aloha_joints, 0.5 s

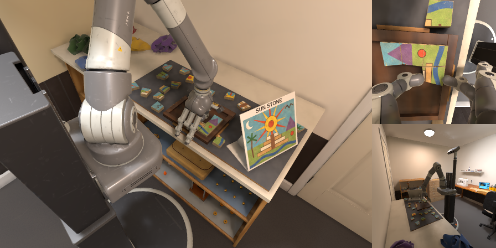R joints -48 38 -46 133 43 39 119, 424 37 839, -5 0 -100, -99 -16 5, 37, tips 0 -32 158, 30 104 173, 0 28 160, -30 95 176. Torso joints 764. Base. Camera -64 -411 1570, 46 49 -74, 75 -66 3
[-0.837, 0.661, -0.811, 2.327, 0.757, 0.685, 2.082, 0.24, 0.000, -0.032, 0.158, 0.030, 0.104, 0.173, 0.000, 0.028, 0.160, -0.030, 0.095, 0.176, 0.764, 0.000, 0.000, 0.000]

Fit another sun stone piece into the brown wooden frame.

[-0.833, 0.657, -0.812, 2.328, 0.753, 0.689, 2.077, 0.28, 0.000, -0.035, 0.158, 0.030, 0.115, 0.165, 0.000, 0.031, 0.160, -0.030, 0.112, 0.167, 0.764, 0.000, 0.000, 0.000]
